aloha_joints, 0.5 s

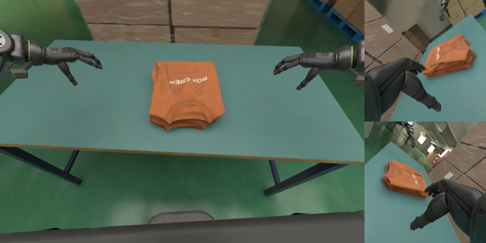R joints 45 77 -37 88 125 -64 -57, 512 -370 208, 17 27 -95, 53 79 32, 78, tips 12 -6 104, 18 84 106, 3 85 106, -11 86 102, -23 84 88. L joints 54 56 -35 82 107 -72 -49, 571 291 209, 15 -27 -95, -45 84 -30, 81, tips 12 10 103, 18 -89 104, 3 -89 105, -11 -90 102, -23 -86 87. Torso joints 692. Base. Head -3 55. Camera 125 -4 551, 57 -3 -82, -5 -100 0
[0.936, 0.986, -0.603, 1.430, 1.872, -1.258, -0.859, 1.00, 0.012, 0.010, 0.103, 0.018, -0.089, 0.104, 0.003, -0.089, 0.105, -0.011, -0.090, 0.102, -0.023, -0.086, 0.087, 0.791, 1.337, -0.647, 1.542, 2.185, -1.117, -0.998, 0.97, 0.012, -0.006, 0.104, 0.018, 0.084, 0.106, 0.003, 0.085, 0.106, -0.011, 0.086, 0.102, -0.023, 0.084, 0.088, 0.692, 0.000, 0.000, 0.000, -0.052, 0.961]

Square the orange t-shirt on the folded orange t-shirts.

[0.935, 0.995, -0.598, 1.441, 1.876, -1.261, -0.851, 1.00, 0.012, 0.010, 0.104, 0.018, -0.089, 0.105, 0.003, -0.089, 0.105, -0.011, -0.090, 0.102, -0.023, -0.089, 0.086, 0.795, 1.343, -0.642, 1.540, 2.189, -1.127, -0.997, 1.00, 0.012, -0.010, 0.104, 0.018, 0.089, 0.105, 0.003, 0.090, 0.105, -0.011, 0.090, 0.102, -0.024, 0.087, 0.086, 0.692, 0.000, 0.000, 0.000, -0.052, 0.960]
